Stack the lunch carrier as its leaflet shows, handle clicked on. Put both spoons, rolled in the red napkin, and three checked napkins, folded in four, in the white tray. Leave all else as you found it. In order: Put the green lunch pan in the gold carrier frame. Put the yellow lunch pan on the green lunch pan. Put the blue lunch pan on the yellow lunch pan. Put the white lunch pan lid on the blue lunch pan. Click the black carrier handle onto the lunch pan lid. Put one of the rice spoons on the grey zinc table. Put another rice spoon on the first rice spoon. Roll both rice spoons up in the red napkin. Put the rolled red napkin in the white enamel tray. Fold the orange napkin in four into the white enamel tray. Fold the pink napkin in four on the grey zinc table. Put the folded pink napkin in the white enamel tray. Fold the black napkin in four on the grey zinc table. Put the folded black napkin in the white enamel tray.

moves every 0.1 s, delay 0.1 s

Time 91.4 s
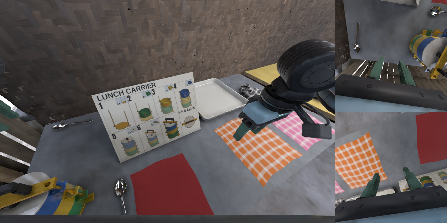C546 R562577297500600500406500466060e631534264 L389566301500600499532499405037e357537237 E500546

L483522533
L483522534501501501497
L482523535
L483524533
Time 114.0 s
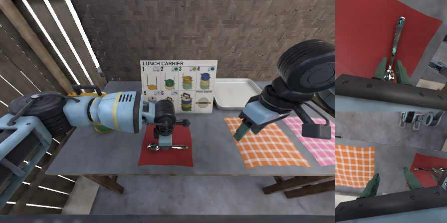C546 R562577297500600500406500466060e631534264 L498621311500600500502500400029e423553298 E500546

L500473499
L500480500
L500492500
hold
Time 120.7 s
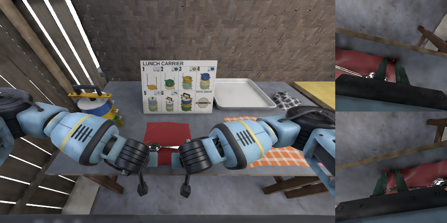C546 R518627293501596526400500501021e593561292 L478627294500596527400499501021e406549294 E500546

R497502500499500502490 L503503500500500498490
R498502501500500502500 L503503500499500497500
R498502501500500503495 L502503501499500497496
R498502500500500503500 L502503501500500497500
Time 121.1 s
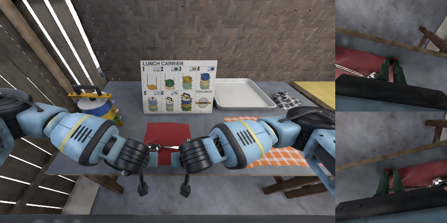C546 R517627293498597526400498501007e594562292 L479627294502596526400502501005e406549294 E500546

R498502500500500502500 L502503500500500498495
R498502500 L502503500
R498502500500500501500 L502502500500500499500
hold
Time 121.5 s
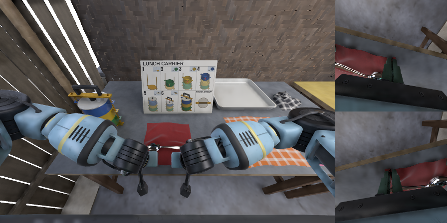C546 R516627293496596526400495501007e594562291 L480627294504596526400504501002e405550293 E500546

hold
hold
R500498501497500501500 L500499501497500499500
R500495502495500502500 L500495502495500498500
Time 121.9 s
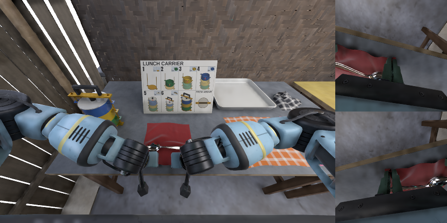C546 R516627293495597525400495501007e595562291 L480627293505597525400505501002e405549293 E500546

R499492503494500503500 L500492503494500497500
R499491502494500503500 L500491502494501498500
R500491503492499502500 L500491503492501499500
R500491504491499501500 L501491505491501499500
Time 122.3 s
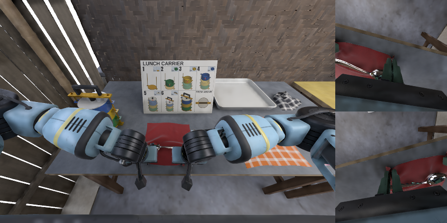C546 R516623294491598515400491501007e598560290 L480623295508598515400508501002e401547292 E500546

R500491505490499500500e501492501 L501491505490501499500
R500491505490499500500e499491502 L500491505490501500500
R500491506490499500500 L500491505490501500500
R500492505489499500500 L500491505489500500500e503494501
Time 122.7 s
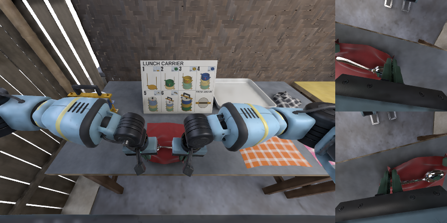C546 R516619296491600500400491501007e598557291 L480619297509600501400509501002e401544291 E500546

R500493507488499500500 L500493507488500500500
R500494509488499500500 L500495510488501500500
R500495510487499500500 L500495511487502500500
R499494511487499500500 L500494511487502500500
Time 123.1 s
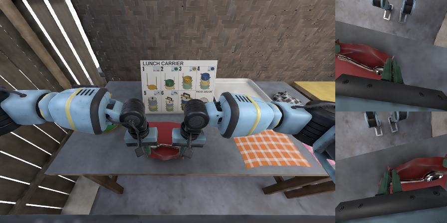C546 R516616300491598482400491501007e596556292 L480616301508598482400509501002e402544292 E500546

R500495511487499500500 L500495510487501500500
R500495510488499500500 L500495509488501500500
R500497506492499500500 L500497506492501500500
hold
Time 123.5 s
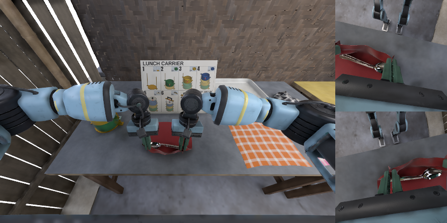C546 R516614304491594466400491501007e592557293 L480614304508594466400509501002e406546294 E500546

hold
hold
hold
R502501503497500500500 L499501503497500501500
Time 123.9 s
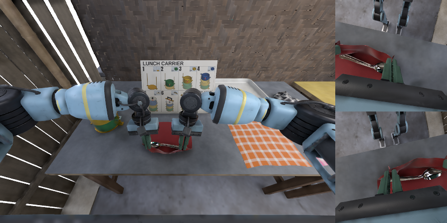C546 R516614304491594466400491501007e592557293 L480614304508594466400509501002e406546294 E500546

R504502506494499499500 L497502506494500501500
R504503508493499499500 L496503508493500501500
R504503509493499498500 L496503508494500501500
R503503508494500498500 L497503508494501501500
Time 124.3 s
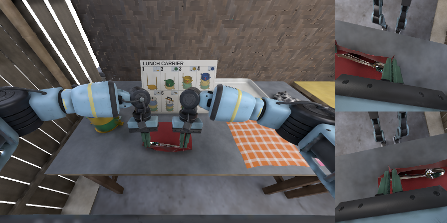C546 R518615307493590457400493501007e589559294 L478615307506590458400507500002e409549295 E500546

R502503507494500499500 L498503508494501502500
R502504507494500499500 L498504508494500502500
R502504508494499498500 L497504508494500502500
R503504508494499497500 L497504507494501502500
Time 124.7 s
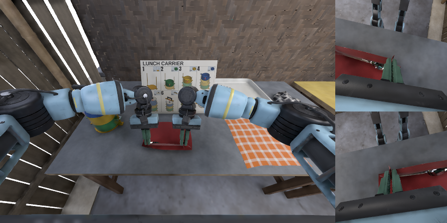C546 R518617310495586449400495501004e585560295 L478617311504586449400505500002e413551296 E500546

R502504508494500498495 L497504507494501502500
R502505507494500498500 L498505507494501502500
R502505506494499498500 L498505507494500502500
R502505506494499498500 L498505506494500503500
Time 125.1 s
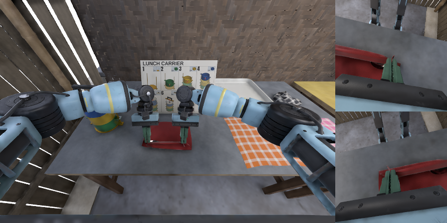C546 R518618313497581441400497501001e579562296 L477618314502581442400503500002e419554297 E500546

R502505506494500498500 L498505506494500503500
R502506506494500498500 L498506506494501502500
R502506506494499498500 L498506505494501502500
R502504504496499498500 L498504503
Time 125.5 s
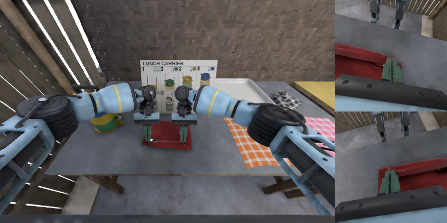C546 R519621315498575434400498501001e572564296 L477621316500575434400501500002e426558298 E500546

L498501502499500501500
hold
hold
hold
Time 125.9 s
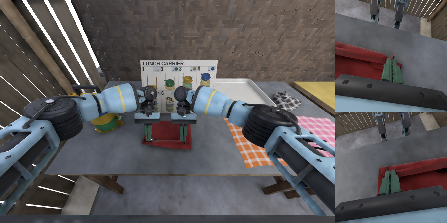C546 R519621316499574433400499501001e570565297 L478621316500575433400501500002e427558298 E500546

hold
hold
hold
hold
hold
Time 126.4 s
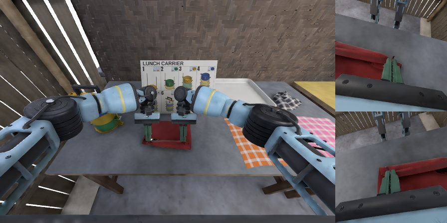C546 R519621316499574433400499501001e570565297 L478621316500574433400501500002e427558298 E500546

hold
hold
hold
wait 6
R501503502499500499500 L499501502498500501500
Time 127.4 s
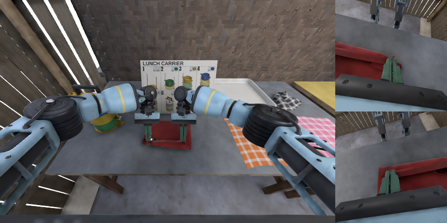C546 R519621316499574433400499501001e570565297 L478621316500574433400501500002e427558298 E500546

R500506504497500499510 L501502504497500501510
R501506503497500499508 L500502503498501501508
R502502501499500499507 L498501501499501500507
R503501501 L496500501
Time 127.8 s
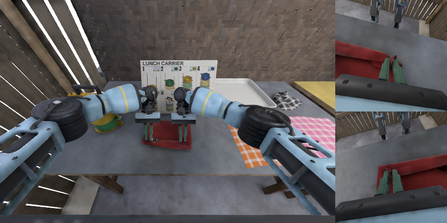C546 R519623317499572430400500501016e567566296 L477621317499572431400500501014e431559298 E500546

R503501504501500500504 L497501503501500500506
R502501509504500500500 L498501509504500500500
R502500513508500500500 L499501513507500500500
R501499513509500500500e505489502 L499499513509500500500
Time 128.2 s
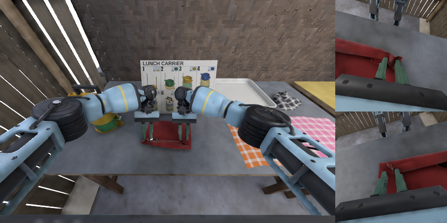C546 R520623320499576435400500501020e567565297 L476621321500576435400500501020e431558298 E500546

R500498512509500500504 L499497512510500500504
R500496512510500500500 L500496512510500500500e494486501
R500496511509500500500 L501496511509500500500
R500498507505500500500 L501497507
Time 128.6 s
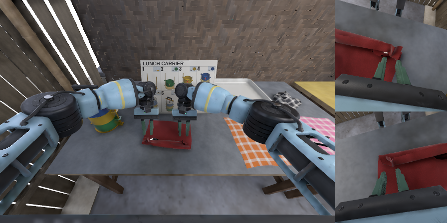C546 R520622325499584446400500501024e570560298 L476620326499584446400500501024e428554299 E500546

R500500502502500500500 L500500503502500500500
hold
hold
R500500500
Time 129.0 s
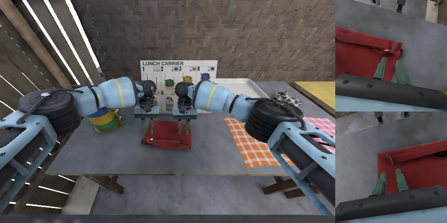C546 R520622326499585447400500501024e570560298 L476620326499585447400500501024e428553299 E500546

R500500501501500500503 L500499501501500500503
R503499508505501500500 L501498511505501500500
R506497515510502499504 L503497521510501499504
R507495519512503499500 L505497526512502499500
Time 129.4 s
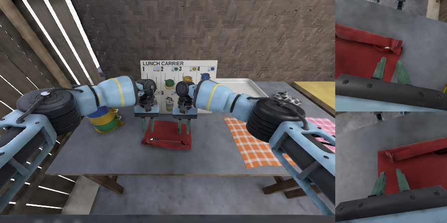C546 R522621329499589453400500502031e572559298 L477620331500589454400500502031e429552299 E500546

R506495519512503499503 L505497527512502499503
R506497519512503499500 L504498527513502499500
R506498520513503498500 L503499526513502499500
R507501520512503499500 L503502525511502500500
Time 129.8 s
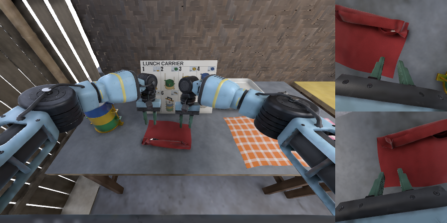C546 R524620338500596470400502507034e576555298 L479619342500596471400501505034e432549300 E500546

R507504519510503499500 L503506524510501500500
R506507518509502499500 L503509522510501500500
R505508517509502500500 L503509520509501500500
R503505510506501500500 L502506512506501500500
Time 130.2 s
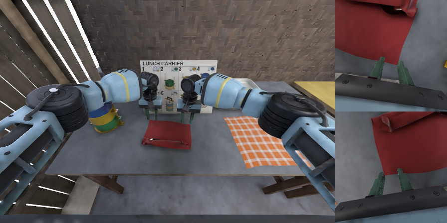C546 R527622345500599484401501511034e578555297 L480622352499599484400501507034e436551300 E500546

R502502504 L500502505
hold
hold
R500504499504500500500e506497500 L500504499504500500500
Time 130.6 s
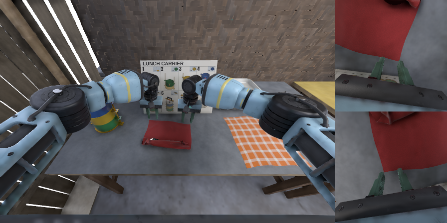C546 R527622346500599486401501511034e579555297 L480622353499599486400500508034e436551300 E500546

R500507499508500500500 L500507498508500500500
R499508498509500500500 L499508497509500500500
R498507498508500500500 L500507497509500500500
R499506499505500500500 L500506497
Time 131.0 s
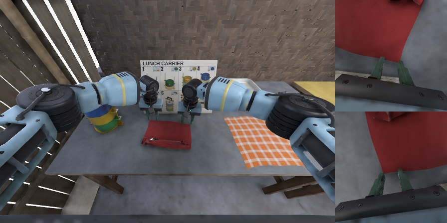C546 R527625346500600498401500511034e583555296 L480625352499600499400499508034e429549299 E500546

R500504500 L500504499
R501503500 L500503500
R501503500 L500504500500500499500
R500503500 L500503500
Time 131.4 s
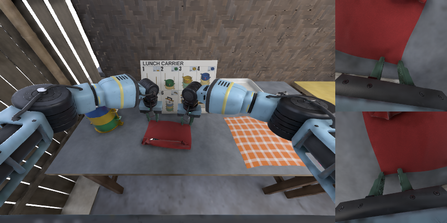C546 R527627346500600500401500511034e584556296 L480627352500600500400500508034e428550299 E500546

R499503500 L500503500
R500502500
hold
hold
